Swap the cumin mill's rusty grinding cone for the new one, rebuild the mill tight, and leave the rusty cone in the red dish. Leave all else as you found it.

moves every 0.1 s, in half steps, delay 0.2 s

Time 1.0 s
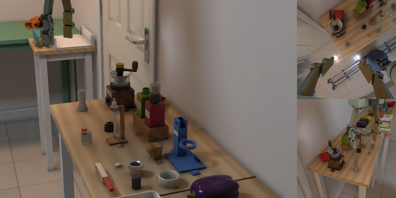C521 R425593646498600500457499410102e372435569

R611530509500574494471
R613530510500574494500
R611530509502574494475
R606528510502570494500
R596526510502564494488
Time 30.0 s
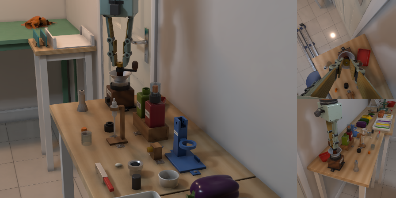C521 R475615651500600500599500485027e407461583

R500496500500418500500
R500496500500420500500
R500496500500420500500
R500496500500418500500
R500496500500418500500
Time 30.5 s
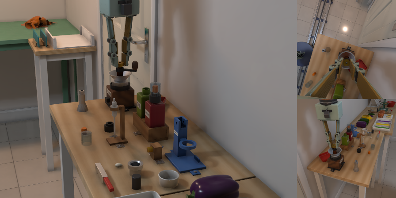C521 R475615651500600500582500557027e407461583

R500496500500418500500
R500496500500418500500
R500496500500418500500
R500494500500418500500
R500494500500418500500
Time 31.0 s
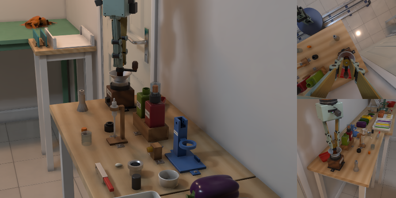C521 R474615651500600500520500598027e407461583

R500496500500426500500
R500500500500456500500
hold
hold
R500498500
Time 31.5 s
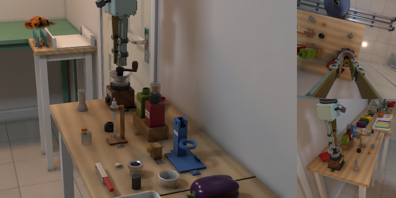C521 R475614651500600500456500590027e407461583

R500486500500500500500
R498472499
R497452497500506500500
R496440494500518500500
R492454488499540502500
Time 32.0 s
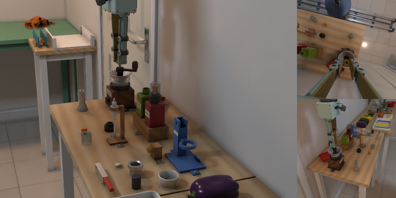C521 R474610651500600500456500590027e405458581

R486482481499562502500
R484508476499574502500
R483516473500578500500
R484520476498578499500
R484520476497578501500
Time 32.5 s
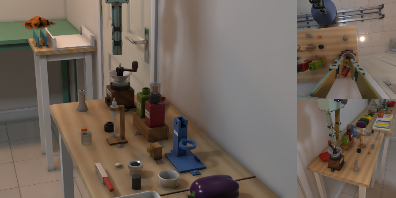C521 R472603647500600500497500600027e402454577

R484520476499578502500
R484522476500578500500
R484522476500578500500
R484522476500578500500
R486524477499578502500
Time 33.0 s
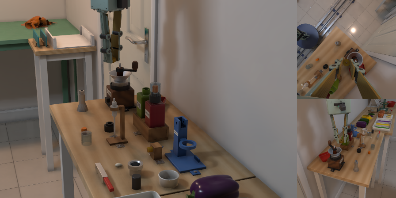C521 R468609641500600500564500577027e401452575

R483524478499580502500
R485526479497580501500
R485524479498578499500
R487526479500578500500
R486530481500576500500
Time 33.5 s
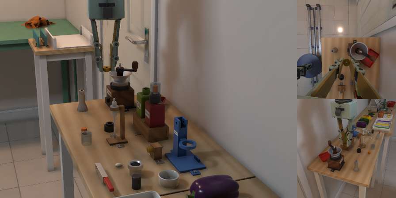C521 R463615635500600500599500514027e401451574

R489544485500570500500
R490558487500558500500
R495570491500536500500
R497576497500514500500
R500580500
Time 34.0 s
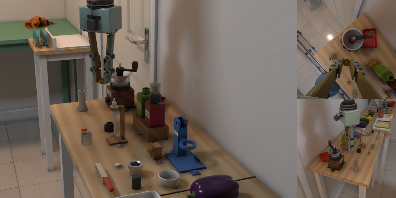C521 R460628630500600500585500447027e405455577

R500578500500500500500
R500570500
R500558500
R500538500
R500522500
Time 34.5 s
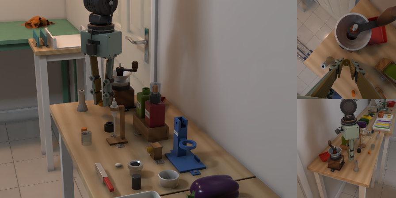C521 R460648630499600499583500445027e413467584

R498508499
hold
R500500500
hold
hold
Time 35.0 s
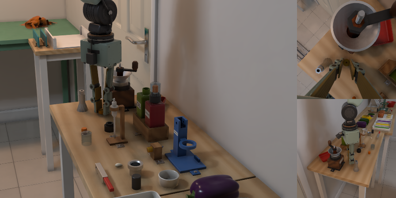C521 R460652630500600500583500445027e414469585

hold
R500500500501500498513
hold
R500500500500500500500
hold
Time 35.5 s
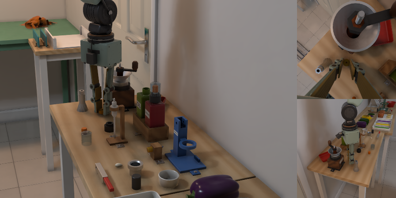C521 R460652630500600500583500445028e414468585

hold
hold
R500490500
R500474500
R500450500
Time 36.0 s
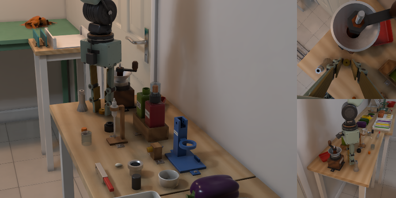C521 R460652630500600500583500445040e413468585

R500430500
R498412499
R500402500
R501404503499504502500
R504414506499508502500
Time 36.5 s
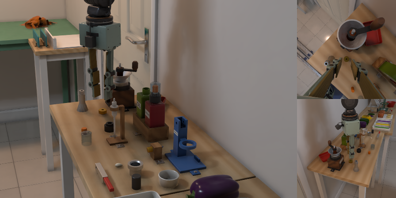C521 R460635630501600500583500445040e408459579

R510432517499518502500
R518446529499530502500
R529456549499544502500
R538458564499554502500
R541470569500554500500
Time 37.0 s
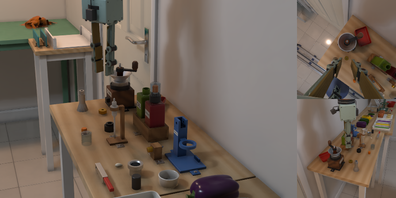C521 R464614636500600500569500428040e400451574

R539488562500548500500
R528498546500534500500
R518502529501520498500
R507502514503510499500
hold
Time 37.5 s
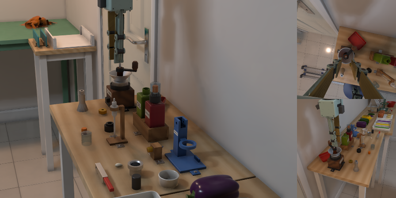C521 R472610650499600499539499408040e404458581

hold
hold
hold
hold
R500508500
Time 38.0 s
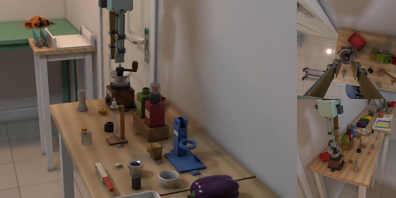C521 R472610650499600500537500407040e404458581

R500518500501502498500
R499534502
R499540502500504500500
R500536500
R500524500
R498510499
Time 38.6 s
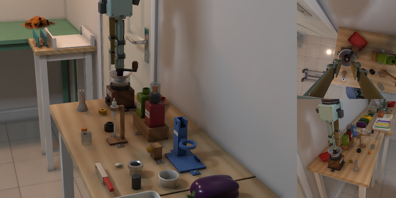C521 R472616650500600500536500407040e406461583

R500506500
hold
R500500500500500500460
hold
hold
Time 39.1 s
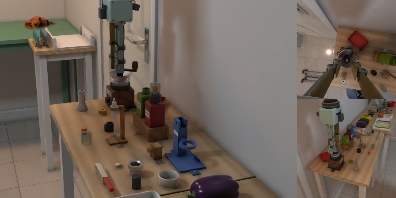C521 R472619650500600500535500406040e407462584

hold
hold
hold
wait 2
R500488500
R500472500
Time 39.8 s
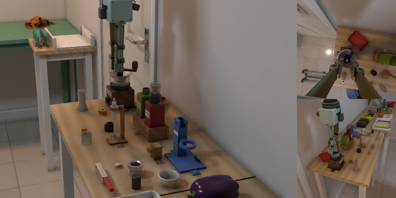C521 R472619650500600500535500406025e407462584

R500448500
R501436498500498500500
R501436483499492502500
R499454465499486502500
R501482440498478504500
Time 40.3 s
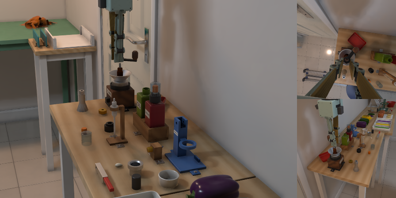C521 R472607649500600500537500407025e403456579

R499504419498470504500
R503518406500464506500
R500522400500462506500
R500530411498464506500
R500538428496472505500
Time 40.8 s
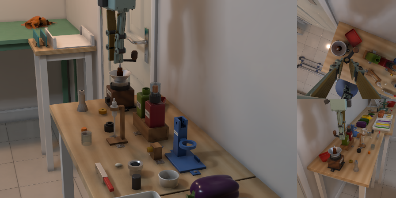C521 R472606631497600501559503419025e404451570

R500552454497482503500
R501568477497490501500
R501576492
R501578498
R500576500
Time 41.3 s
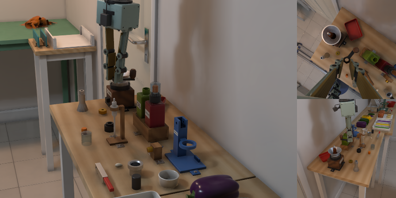C521 R472620617493600499573505432025e410452565

R499576502
R500576500
R500574500
R500566500
R500554500
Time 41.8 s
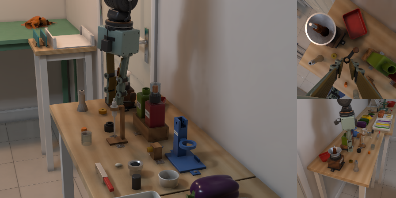C521 R472641617493600499573504432025e418463572

R500536500
R500520500
R500508500500500500500
hold
hold
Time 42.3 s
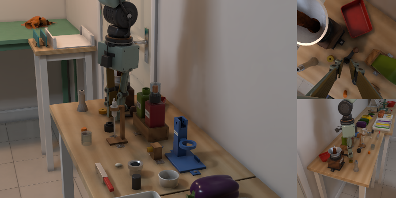C521 R472652617494600499573504432025e424471576

R500500500500500500514
hold
hold
hold
hold
hold
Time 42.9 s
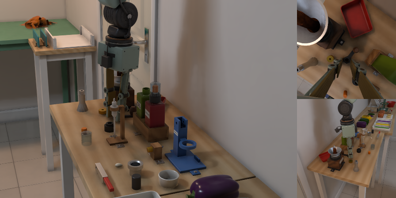C521 R472652617494600499573504432040e424471576

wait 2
R500486500
R500472500
R500448500
R499434502500502500509
R501428509500508500500
R501430518498512499522
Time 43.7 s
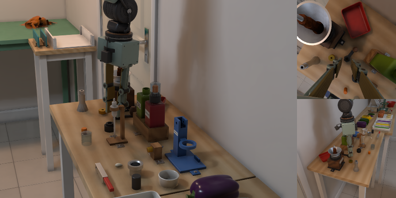C521 R472646617494600499573504432040e421467574

R503424529499518497500
R500408537499524497520
R502402546499528497500
R506410559499528497519
R505424576499528497500
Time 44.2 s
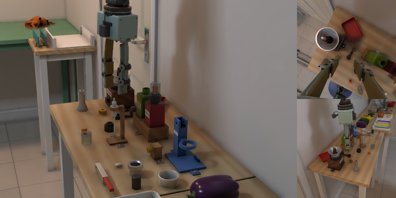C521 R473622624497600500561502421075e409455570

R506442589499528497516
R507470592499526497500
R506496585502522496505
R503532560503514497500
R502560536503506499500
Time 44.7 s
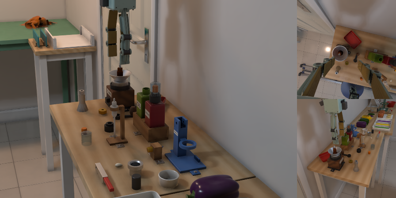C521 R474607644499600498540499408103e405457578

R503576514503502499500
R500574504
R498556499
R500538500
R500518500
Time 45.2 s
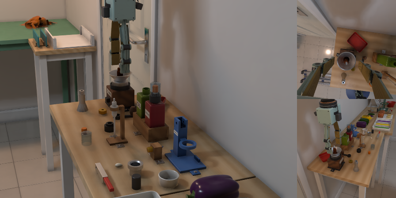C521 R475620651500600499535499406103e409464585

hold
hold
R500500500500500500478
R500502500
hold
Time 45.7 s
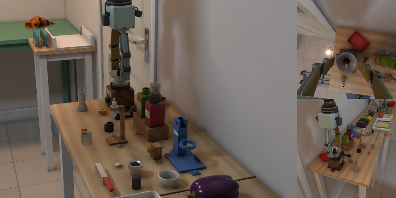C521 R475625651500600500535500406103e410466586

hold
hold
hold
hold
R500500500502500501494
hold
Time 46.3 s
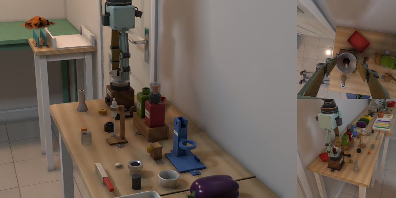C521 R475625651500600499535499406086e410466586

hold
hold
hold
hold
R500488500500500500500
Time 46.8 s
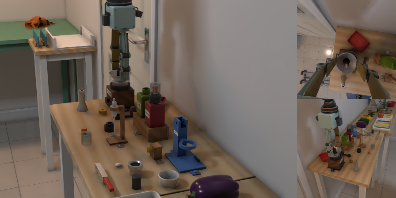C521 R475625651500600500535500406086e410466586

R500474500
R498448499
R500426500
R500406500
R500400500
